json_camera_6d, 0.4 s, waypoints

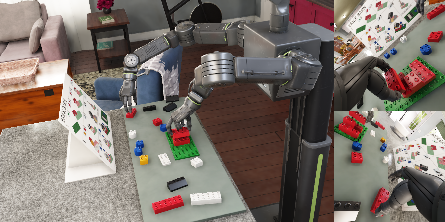R -160 -25 1649, 11 86 50, -27 51 -82, 77, tips 12 -6 104, 20 84 105, 5 84 105, -9 34 56, -18 32 50. L 53 75 1404, 9 86 49, 97 -18 14, 58, tips 13 -4 104, 20 -75 105, 6 -75 105, -8 -35 48, -18 -34 43. Base. Camera 853, -9 -86 -50
{"right": {"position": [-0.160, -0.025, 1.649], "rotation": [0.958, 0.047, -0.285, -0.268, 0.509, -0.818], "gripper": 0.077, "thumb": [0.012, -0.006, 0.104], "index": [0.020, 0.084, 0.105], "middle": [0.005, 0.084, 0.105], "ring": [-0.009, 0.034, 0.056], "little": [-0.018, 0.032, 0.050]}, "left": {"position": [0.053, 0.075, 1.404], "rotation": [-0.210, -0.468, 0.858, 0.973, -0.183, 0.139], "gripper": 0.058, "thumb": [0.013, -0.004, 0.104], "index": [0.020, -0.075, 0.105], "middle": [0.006, -0.075, 0.105], "ring": [-0.008, -0.035, 0.048], "little": [-0.018, -0.034, 0.043]}, "base": [0.000, 0.000, 0.000]}

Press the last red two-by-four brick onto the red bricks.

{"right": {"position": [-0.172, -0.028, 1.661], "rotation": [0.972, 0.028, -0.235, -0.217, 0.504, -0.836], "gripper": 0.077, "thumb": [0.012, -0.006, 0.104], "index": [0.020, 0.084, 0.105], "middle": [0.005, 0.084, 0.105], "ring": [-0.009, 0.034, 0.056], "little": [-0.018, 0.032, 0.049]}, "left": {"position": [0.054, 0.084, 1.416], "rotation": [-0.203, -0.472, 0.858, 0.975, -0.180, 0.132], "gripper": 0.043, "thumb": [0.014, -0.028, 0.102], "index": [0.020, -0.062, 0.105], "middle": [0.005, -0.064, 0.104], "ring": [-0.008, -0.035, 0.047], "little": [-0.018, -0.034, 0.043]}, "base": [0.000, 0.000, 0.000]}
